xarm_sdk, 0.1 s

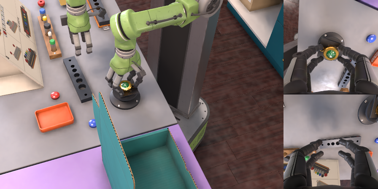R 408 -101 119, 0 0 -100, 58 82 0, 42, tips 18 -29 147, 18 29 146, -18 29 146, -18 -29 146. L 420 95 68, 0 -1 -100, 95 -31 0, 40, tips 19 28 147, 18 -28 146, -18 -28 147, -18 28 147. Base. Camera 1101 606 1056, -53 -35 -77, -58 81 4
right.set_servo_cartesian([407.7, -100.9, 119.4, 179.9, 0.0, 144.7])
right.set_gripper_position(286)
right.move_thumb(18.4, -29.3, 146.9)
right.move_index(18.4, 29.1, 146.5)
right.move_middle(-18.4, 29.1, 146.5)
right.move_ring(-18.4, -29.1, 146.5)
left.set_servo_cartesian([419.8, 95.4, 68.3, -179.8, 0.4, 72.1])
left.set_gripper_position(267)
left.move_thumb(18.5, 27.5, 147.0)
left.move_index(18.4, -28.1, 146.2)
left.move_middle(-18.4, -28.3, 146.8)
left.move_ring(-18.4, 28.3, 146.9)
base.move(0.0, 0.0, 0.0)

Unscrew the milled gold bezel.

right.set_servo_cartesian([408.1, -100.9, 119.5, 179.9, 0.0, 144.7])
right.set_gripper_position(284)
right.move_index(18.4, 28.6, 146.6)
right.move_middle(-18.4, 28.6, 146.6)
right.move_ring(-18.4, -28.6, 146.6)
left.set_servo_cartesian([420.0, 95.6, 68.0, -180.2, 0.1, 41.5])
left.set_gripper_position(268)
left.move_index(18.4, -28.6, 146.2)
left.move_middle(-18.4, -27.8, 146.3)
left.move_ring(-18.4, 28.5, 146.9)
base.move(-0.1, 0.2, 0.0)
